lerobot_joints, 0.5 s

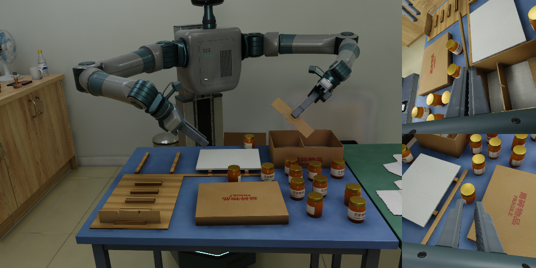R joints 85 63 -88 87 -49 72 -59, 620 -318 189, 0 71 -71, 97 -19 -18, 19. L joints 90 55 -102 109 -45 39 -104, 565 105 189, 0 -83 -56, -75 37 -55, 2. Torso joints 680. Base. Camera 1588 -747 603, -86 38 -35, 42 91 -5
{"right_j1.pos": 84.9, "right_j2.pos": 62.7, "right_j3.pos": -87.7, "right_j4.pos": 86.5, "right_j5.pos": -49.5, "right_j6.pos": 71.6, "right_j7.pos": -59.3, "right_grip.pos": 15, "left_j1.pos": 89.8, "left_j2.pos": 54.7, "left_j3.pos": -101.6, "left_j4.pos": 109.1, "left_j5.pos": -45.1, "left_j6.pos": 39.3, "left_j7.pos": -104.2, "left_grip.pos": 1, "t1.pos": 679.9, "forward.pos": 0.0, "left.pos": 0.0, "turn_left.pos": 0.0}

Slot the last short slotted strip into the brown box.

{"right_j1.pos": 93.3, "right_j2.pos": 59.0, "right_j3.pos": -96.0, "right_j4.pos": 72.3, "right_j5.pos": -66.8, "right_j6.pos": 82.7, "right_j7.pos": -55.8, "right_grip.pos": 15, "left_j1.pos": 98.5, "left_j2.pos": 51.5, "left_j3.pos": -106.7, "left_j4.pos": 108.6, "left_j5.pos": -60.1, "left_j6.pos": 47.9, "left_j7.pos": -107.4, "left_grip.pos": 0, "t1.pos": 679.4, "forward.pos": 0.0, "left.pos": 0.1, "turn_left.pos": 0.0}
